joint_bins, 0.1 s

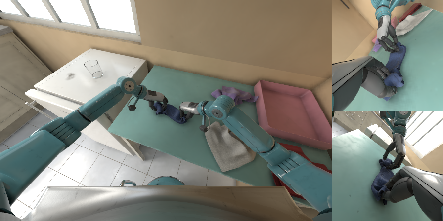R joints 30 33 -39 116 40 -64 1, 456 -92 837, 8 9 -99, 67 73 12, 0, tips 15 36 125, 22 50 125, 4 50 126. L joints 53 24 -54 85 74 -61 -37, 512 36 839, 2 -12 -99, -23 96 -13, 29, tips 15 -24 124, 21 -69 125, 4 -67 125. Torso joints 290. Base. Head 0 55. Camera 146 0 1334, 57 0 -82, 0 -100 0

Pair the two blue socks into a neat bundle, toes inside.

128 128 128 128 128 128 128 0 128 128 128 128 128 128 128 128 128 128 127 128 127 128 128 128 59 128 127 128 128 128 128 128 129 128 128 128 128 128 128 128
